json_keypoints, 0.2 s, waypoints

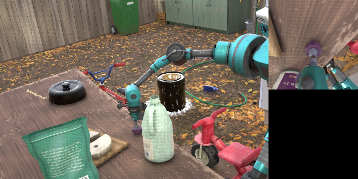R 471 -500 741, 4 5 -100, -83 -55 -7, 0. Camera 1137 612 1531, -48 -78 -41, -82 56 -11
{"arm": {"points": [466.2, -506.6, 860.2, 479.8, -494.8, 741.2, 463.2, -505.9, 739.9]}}

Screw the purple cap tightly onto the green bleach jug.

{"arm": {"points": [466.2, -503.7, 906.4, 478.8, -491.6, 787.2, 463.0, -503.8, 786.0]}}
